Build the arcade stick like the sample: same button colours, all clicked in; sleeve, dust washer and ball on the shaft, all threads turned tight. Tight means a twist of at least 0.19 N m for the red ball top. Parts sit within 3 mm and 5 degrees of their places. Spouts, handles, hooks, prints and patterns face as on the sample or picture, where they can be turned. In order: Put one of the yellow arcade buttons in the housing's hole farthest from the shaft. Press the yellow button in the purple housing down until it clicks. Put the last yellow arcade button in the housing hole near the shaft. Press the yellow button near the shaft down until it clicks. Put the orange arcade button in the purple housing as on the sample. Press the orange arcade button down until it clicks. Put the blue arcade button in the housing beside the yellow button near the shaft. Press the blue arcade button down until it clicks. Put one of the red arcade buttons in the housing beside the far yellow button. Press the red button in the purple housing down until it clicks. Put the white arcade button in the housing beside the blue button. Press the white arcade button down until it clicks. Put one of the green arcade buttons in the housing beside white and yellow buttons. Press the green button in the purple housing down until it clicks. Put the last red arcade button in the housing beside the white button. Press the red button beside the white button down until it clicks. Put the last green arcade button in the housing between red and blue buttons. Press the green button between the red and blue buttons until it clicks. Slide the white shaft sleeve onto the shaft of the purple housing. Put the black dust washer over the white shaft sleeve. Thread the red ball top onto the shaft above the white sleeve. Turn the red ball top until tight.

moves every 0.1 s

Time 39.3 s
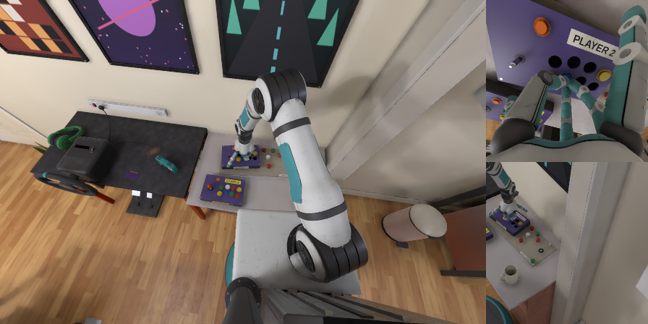C561 R504726384500600500584500445002t500492643i605466636m507507644r493507644l397467637e523577334

R524497492500505500500t500484504m507512502r493512502l491497492
R535499490500507500500
R542499488500508500500
R546499486500509500500
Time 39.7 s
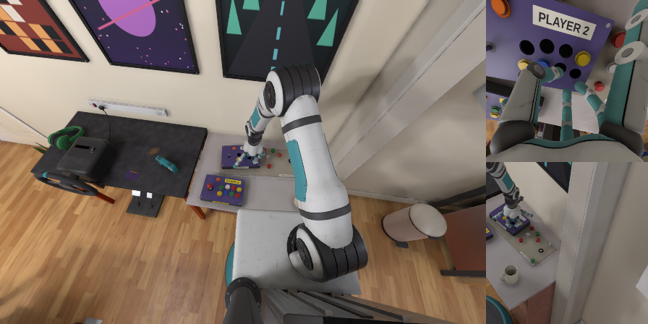C561 R517726381500600500578500438030t500476647i612464630m513519646r486519646l391465633e530573334

R546499486500509500500l498499498
R544501488500509500500
R539504489500508500500l498499498
R526507492500505499500
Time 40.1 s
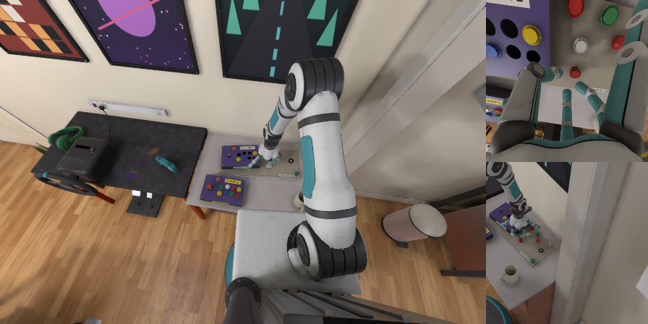C561 R535727376500600500569500428031t500476647i612464630m514519646r486519647l392465633e541571335

R513509496500503499500l496499496
R504507498
Rl497499498
Rl495499496
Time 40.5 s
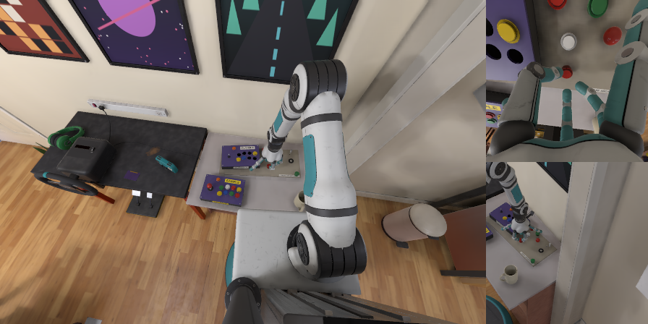C561 R539730375500600500567500426031t500476647i612464630m514519646r486519647l392465633e543573336

Rl496499496
R501500500l497499497
R501506500
R500513500
